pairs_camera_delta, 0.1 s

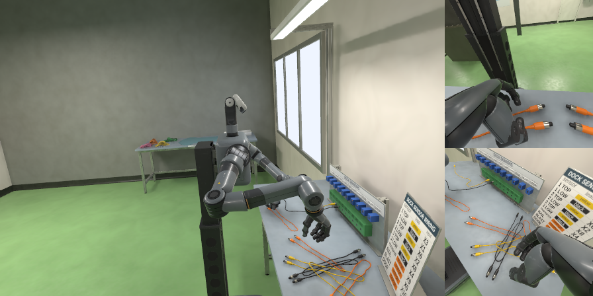R 351 345 1112, -29 88 38, 92 15 35, 24, tips 17 26 124, 25 67 125, 6 67 125, -14 67 121. L 342 391 1858, 6 77 64, 86 -36 36, 12, tips 17 -26 107, 26 -66 109, 6 -44 75, -13 -40 67. Base. Camera 849, -9 -97 -22

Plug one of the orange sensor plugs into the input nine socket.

R: position x=+0 y=+0 z=+0 grip=+1 thumb thumb_x=+0 thumb_y=+0 thumb_z=+0 index index_x=+0 index_y=+0 index_z=+0 ring ring_x=+0 ring_y=+0 ring_z=+0 | L: position x=-12 y=+10 z=+19 grip=+1 thumb thumb_x=+0 thumb_y=+0 thumb_z=+0 index index_x=+0 index_y=+0 index_z=+0 middle middle_x=+0 middle_y=+0 middle_z=+0 ring ring_x=+0 ring_y=+0 ring_z=+0 | base forward=+0 left=+0 turn_left=+0.0
